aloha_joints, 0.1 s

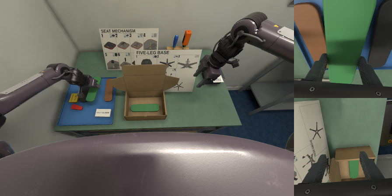R joints 87 63 -93 99 -78 7 37, 477 -279 1069, 0 20 -98, -100 0 0, 60. L joints 50 56 -73 78 -48 -19 91, 567 344 899, 34 -4 -94, 14 99 0, 55. Torso joints 882. Base. Camera 122 -2 1573, 45 -1 -89, -3 -100 0
[0.878, 0.969, -1.268, 1.354, -0.832, -0.329, 1.586, 0.50, 1.524, 1.095, -1.617, 1.733, -1.364, 0.126, 0.641, 0.55, 0.882, 0.000, 0.000, 0.000]

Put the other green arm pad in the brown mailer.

[0.849, 1.084, -1.283, 1.564, -0.833, -0.288, 1.452, 0.47, 1.524, 1.095, -1.617, 1.731, -1.364, 0.126, 0.640, 0.55, 0.882, 0.000, 0.000, 0.000]
